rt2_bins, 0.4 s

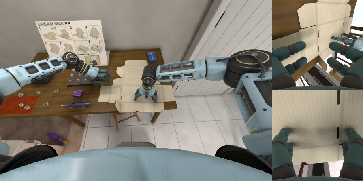R 420 -60 15, 0 0 -100, -13 -99 0, 112, tips 19 -66 131, 19 66 131, -19 66 131, -19 -66 131. L 498 175 78, -4 -69 -72, -5 -72 69, 40, tips 19 28 112, 19 -28 113, -19 -29 113, -19 28 112. Base. Head 0 58. Camera 121 1 581, 53 0 -85, 0 -100 0

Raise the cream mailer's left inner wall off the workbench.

0 128 128 128 128 128 128 24 128 128 128 128 127 129 128 128 128 128 128 128 101 157 97 128 128 116 165 128 128 128 128 128 128 128 128 128 128 128 128 128 128 128 128 128
